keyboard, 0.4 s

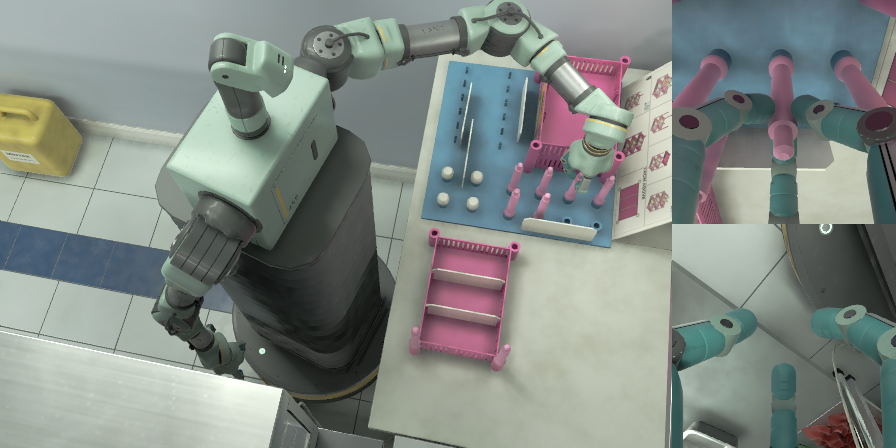R -452 1949 420, 1 100 8, 100 0 -1, 40, tips 0 -28 147, 24 14 147, -24 14 147. L 424 1445 711, 0 100 -1, 95 0 32, 13, tips 0 14 146, 13 -8 146, -13 -8 146. Base. Camera 2428, -8 92 39, 100 8 0

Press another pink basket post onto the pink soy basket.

L> z13 thumb 0 -18 -14 index -22 12 -22 middle 22 13 -22
